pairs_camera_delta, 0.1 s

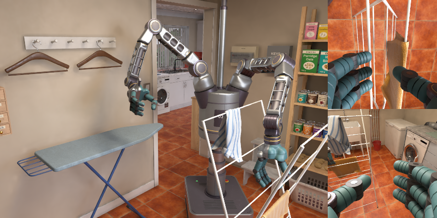R -108 -9 1631, 40 55 -74, -91 10 -41, 50, tips 0 -41 232, 37 37 234, 0 38 235, -37 38 235. L 609 412 1436, 8 98 18, 70 7 -71, 46, tips 0 38 232, 37 -35 235, 0 -36 234, -37 -36 235. Camera 1646, -1 -97 -25

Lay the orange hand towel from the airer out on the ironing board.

R: position x=+0 y=+0 z=+0 grip=+1 thumb thumb_x=+0 thumb_y=-1 thumb_z=+0 index index_x=+0 index_y=+1 index_z=+0 middle middle_x=+0 middle_y=+0 middle_z=+0 ring ring_x=+0 ring_y=+0 ring_z=+0 | L: position x=+3 y=-13 z=-6 grip=+1 thumb thumb_x=+0 thumb_y=+0 thumb_z=+0 index index_x=+0 index_y=+1 index_z=+0 middle middle_x=+0 middle_y=-1 middle_z=+0 ring ring_x=+0 ring_y=+0 ring_z=+0
